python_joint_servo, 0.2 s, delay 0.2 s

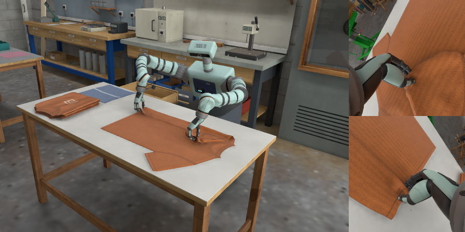R joints 129 64 -103 90 -104 79 -151, 638 -182 831, -34 0 -94, 94 0 -34, 19, tips 12 23 105, 18 55 105, 3 55 105. L joints 109 60 -75 52 122 -85 20, 739 304 835, -23 8 -97, -91 34 25, 15, tips 12 -25 105, 17 -52 105, 4 -53 106. Torso joints 71. Base. Camera 1951 1064 1575, -73 -55 -40, -61 79 3
right.servo_j([2.248, 1.121, -1.794, 1.570, -1.812, 1.375, -2.634])
right.gripper.move(0.019)
right.move_thumb(0.012, 0.023, 0.105)
right.move_index(0.018, 0.055, 0.105)
right.move_middle(0.003, 0.055, 0.105)
left.servo_j([1.902, 1.054, -1.313, 0.909, 2.132, -1.485, 0.355])
left.gripper.move(0.015)
left.move_thumb(0.012, -0.025, 0.105)
left.move_index(0.017, -0.052, 0.105)
left.move_middle(0.004, -0.053, 0.106)
torso.move(0.071)
base.move(0.000, 0.000, 0.000)

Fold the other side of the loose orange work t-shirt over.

right.servo_j([2.283, 1.156, -1.791, 1.622, -1.846, 1.372, -2.598])
right.gripper.move(0.028)
right.move_thumb(0.012, 0.019, 0.105)
right.move_index(0.018, 0.060, 0.105)
right.move_middle(0.003, 0.060, 0.105)
left.servo_j([1.917, 1.099, -1.310, 0.982, 2.114, -1.470, 0.412])
left.gripper.move(0.023)
left.move_thumb(0.012, -0.020, 0.105)
left.move_index(0.017, -0.059, 0.105)
left.move_middle(0.004, -0.059, 0.105)
